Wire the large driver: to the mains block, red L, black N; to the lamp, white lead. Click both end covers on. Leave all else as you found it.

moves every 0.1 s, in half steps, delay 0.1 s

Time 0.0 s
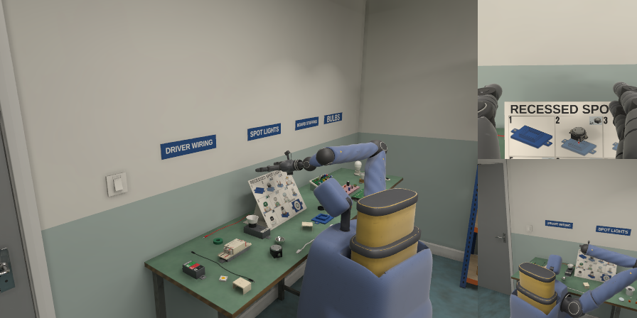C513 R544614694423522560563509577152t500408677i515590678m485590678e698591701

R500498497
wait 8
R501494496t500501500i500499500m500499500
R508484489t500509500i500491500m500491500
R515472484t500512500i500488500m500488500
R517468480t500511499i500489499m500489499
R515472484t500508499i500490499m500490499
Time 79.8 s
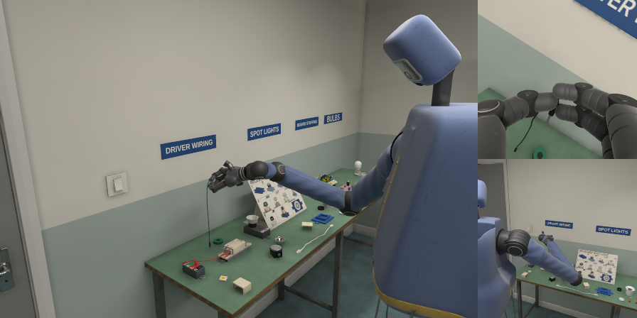C513 R470608603420534549535461585000t500489658i515503659m485508660e634636609

R454562461
R452560454
R453560450
R453560450e449500492
R453562450e447502488
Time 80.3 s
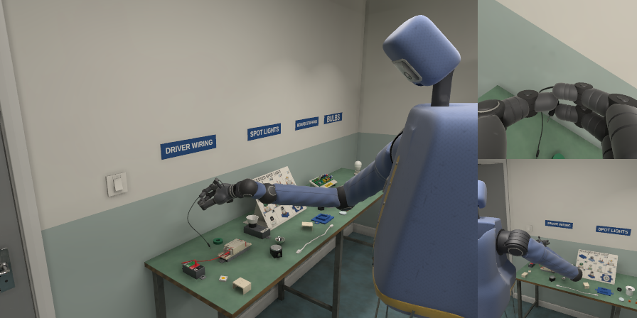C513 R458625594420534549535461585000t500489658i515503659m485508660e626631611

R460560447499500502500e448510479
R467562440e450518473
R477562438499502502500e455518474
R485560434498502503500e457520470
R493560430496502502500e461524466
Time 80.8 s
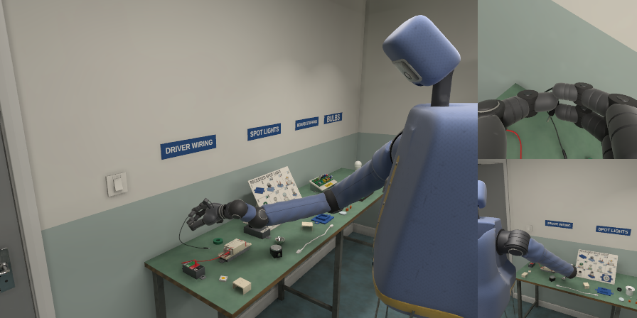C513 R448641582420534549536462585000t500489658i515503659m485508660e612633606

R498560429496502502500e464526465
R506556432496502502500e471526466
R514556441e480526467
R524552451499502502500e492524474
R533548460e503524480
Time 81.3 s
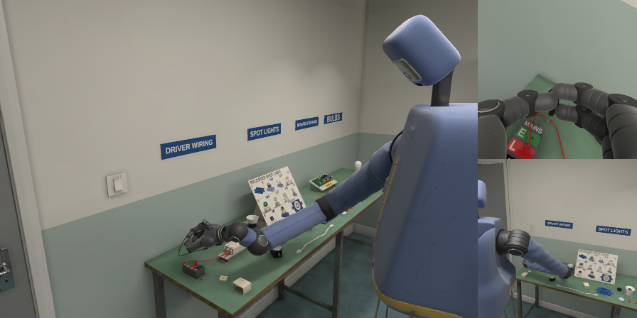C513 R448660563420534549538466586000t500489658i515503659m485508660e603639597

R536542469e509522484
R532536474e512518487
R520520483e509510492
hold
hold
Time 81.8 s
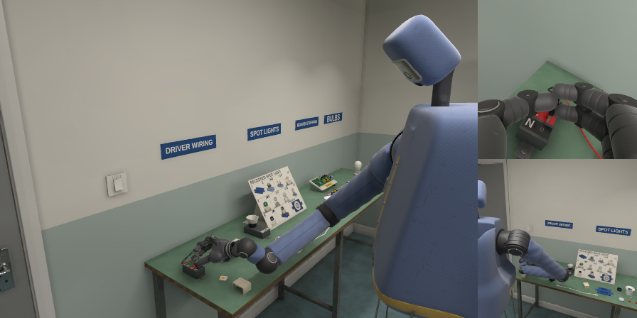C513 R456670556420534549538467586000t500489658i515503659m485508660e604644593

hold
hold
hold
R501496498
hold
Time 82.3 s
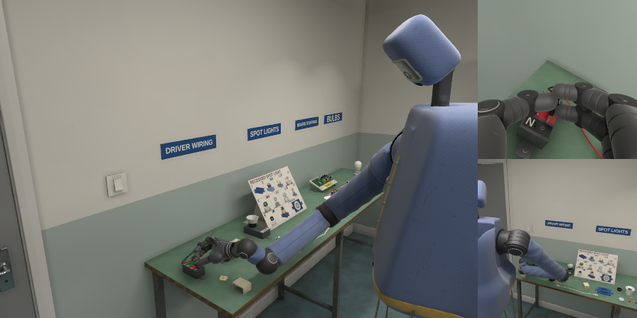C513 R456670556420534549539467586000t500489658i515503659m485508660e604644593

hold
hold
hold
hold
hold
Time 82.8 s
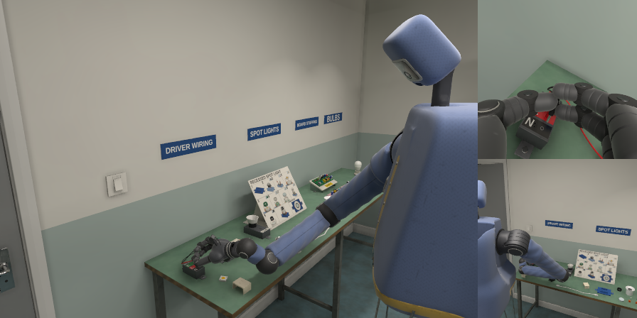C513 R456670556420534549539467586000t500489658i515503659m485508660e604644593

hold
hold
hold
hold
hold
